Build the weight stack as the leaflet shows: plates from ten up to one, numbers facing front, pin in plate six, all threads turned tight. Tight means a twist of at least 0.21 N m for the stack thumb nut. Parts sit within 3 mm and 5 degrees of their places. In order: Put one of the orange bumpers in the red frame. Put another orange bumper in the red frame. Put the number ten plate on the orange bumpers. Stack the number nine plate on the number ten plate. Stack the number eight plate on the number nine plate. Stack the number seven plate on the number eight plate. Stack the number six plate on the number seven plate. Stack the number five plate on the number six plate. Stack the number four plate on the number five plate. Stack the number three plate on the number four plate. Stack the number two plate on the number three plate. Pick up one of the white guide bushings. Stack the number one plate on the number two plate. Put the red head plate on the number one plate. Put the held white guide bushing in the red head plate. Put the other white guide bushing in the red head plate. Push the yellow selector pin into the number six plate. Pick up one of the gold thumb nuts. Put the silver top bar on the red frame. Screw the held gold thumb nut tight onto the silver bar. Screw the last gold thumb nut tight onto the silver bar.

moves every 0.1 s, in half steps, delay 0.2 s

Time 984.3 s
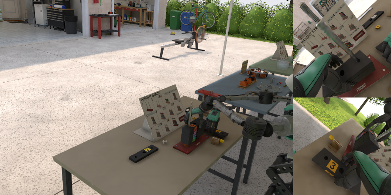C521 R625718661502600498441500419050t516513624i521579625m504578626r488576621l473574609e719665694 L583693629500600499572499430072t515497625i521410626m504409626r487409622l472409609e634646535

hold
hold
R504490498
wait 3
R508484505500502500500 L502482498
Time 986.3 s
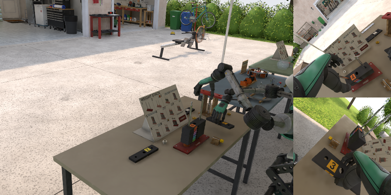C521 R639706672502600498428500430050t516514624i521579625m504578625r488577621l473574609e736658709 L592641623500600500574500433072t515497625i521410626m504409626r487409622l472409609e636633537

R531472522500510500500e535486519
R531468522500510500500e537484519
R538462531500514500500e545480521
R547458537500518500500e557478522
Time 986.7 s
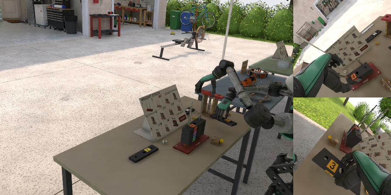C521 R645702677501600498422499437050t516514624i521579625m504578625r488577621l473574609e745655714 L593637622500600499574499433072t515497625i521410626m504409626r487409622l472409609e636632537

R563446551500524500500e578474526
R574438557500528500500e589472522
R580436566500532500500e597476519
R577432568500532500500e593474511
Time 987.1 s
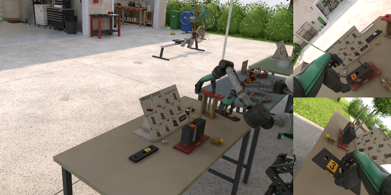C521 R654695684501600498416499446050t516514624i521579625m504578625r488577621l473574609e755652718 L592637622500600499574499433072t515497625i521410626m504409626r487409622l472409609e636632537

R575432572500532498500e588478504
R571430573500532498500e584476498
R569430577500532498500
R566432581500532500500
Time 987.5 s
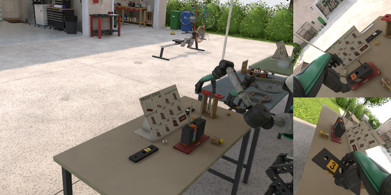C521 R669684698500600497406499467050t516514624i521579625m504578625r488577621l473574609e774647720 L593637622500600499574499433072t515497625i521410626m504409626r487409622l472409609e636632538

R560430584500532500500
R556430586502532500500
R552430588502532498500
R548432590500532498500
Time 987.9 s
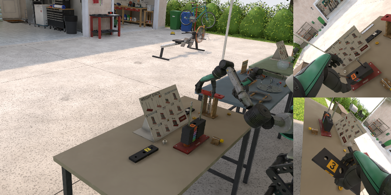C521 R683671715499600497401499489050t516513624i521579625m504578625r488577621l473574609e788645719 L593638622500600499574499433072t515497625i521410626m504409626r487409622l472409609e636632537

R544432591500532500500e514482497
R541430595502532500500e506480494
R539430595502532500500e496480498
R535432595500530500500e486480499
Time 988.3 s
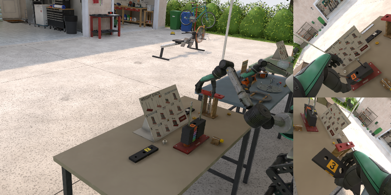C521 R692659733499600497401499511050t516513624i521579625m504578625r488577621l473574609e793643717 L593638622500600499574499433072t515497625i521410626m504409626r487409622l472409609e636632537

R533432595500530500500e476472500
R535432595502532498500t500539489
R536432593502532498500
R534434591502530500500
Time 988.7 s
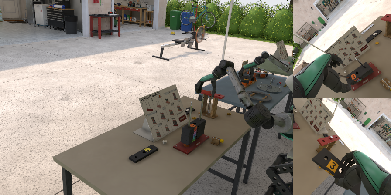C521 R700647753498600497406499533050t516514624i521579625m504578625r488577621l473574609e792639717 L593637622500600499574499433072t515497625i521410626m504409626r487409622l472409609e636632538

R528440580502526500500
R523448566502522498500
R517460545502516498500
R510470527504512500500
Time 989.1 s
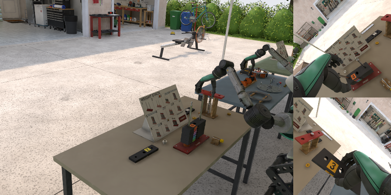C521 R708634774497600497416499554050t514513624i521579625m504578625r488577621l473574609e782631717 L593637623500600499574499433072t515497625i521410626m504409626r487409622l472409609e636632537

R505482510
R502486502
hold
hold
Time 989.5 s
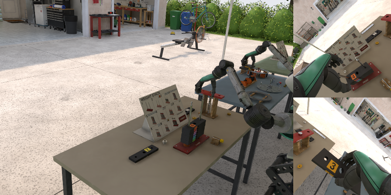C521 R710631780497600498420499560050t514513624i521579625m504578625r488577621l473574609e779629716 L593638622500600499574499433072t515497625i521410626m504409626r487409622l472409609e636632537

hold
Rt503539489i500478496m500487496
R501490492 L502496496
hold
